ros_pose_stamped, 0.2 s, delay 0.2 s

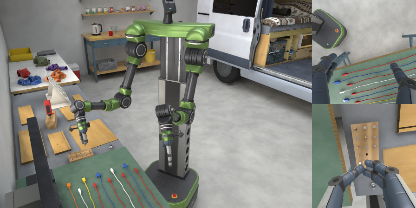R 570 -328 127, 0 0 -100, -54 -84 0, 0, tips 0 -7 144, 12 10 147, -12 3 144. L 576 272 238, -3 4 -100, 82 57 -1, 125, tips 0 72 145, 12 -70 147, -12 -71 146. Base. Camera 1541 730 1045, -79 -43 -43, -48 88 -1
right_pose: {position: {x: 0.5704, y: -0.3284, z: 0.1270}, orientation: {x: -0.960, y: 0.279, z: 0.000, w: 0.002}}
right_gripper: {position: 0.0000}
right_thumb: {thumb_x: 0.0000, thumb_y: -0.0070, thumb_z: 0.1444}
right_index: {index_x: 0.0115, index_y: 0.0096, index_z: 0.1467}
right_middle: {middle_x: -0.0115, middle_y: 0.0033, middle_z: 0.1443}
left_pose: {position: {x: 0.5765, y: 0.2721, z: 0.2381}, orientation: {x: -0.461, y: -0.887, z: -0.008, w: 0.023}}
left_gripper: {position: 0.1251}
left_thumb: {thumb_x: 0.0000, thumb_y: 0.0717, thumb_z: 0.1453}
left_index: {index_x: 0.0115, index_y: -0.0702, index_z: 0.1466}
left_middle: {middle_x: -0.0115, middle_y: -0.0708, middle_z: 0.1464}
base: {forward: 0.0000, left: 0.0000, turn_left: 0.000}

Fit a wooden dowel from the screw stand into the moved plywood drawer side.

right_pose: {position: {x: 0.5700, y: -0.3270, z: 0.1273}, orientation: {x: -0.960, y: 0.279, z: 0.001, w: 0.002}}
right_thumb: {thumb_x: 0.0000, thumb_y: -0.0020, thumb_z: 0.1424}
right_index: {index_x: 0.0115, index_y: 0.0019, index_z: 0.1438}
right_middle: {middle_x: -0.0115, middle_y: 0.0017, middle_z: 0.1435}
left_pose: {position: {x: 0.5765, y: 0.2738, z: 0.2376}, orientation: {x: -0.461, y: -0.887, z: -0.008, w: 0.023}}
left_gripper: {position: 0.1252}
left_thumb: {thumb_x: 0.0000, thumb_y: 0.0716, thumb_z: 0.1453}
left_index: {index_x: 0.0115, index_y: -0.0698, index_z: 0.1466}
left_middle: {middle_x: -0.0115, middle_y: -0.0707, middle_z: 0.1465}
base: {forward: -0.0005, left: -0.0059, turn_left: 0.000}
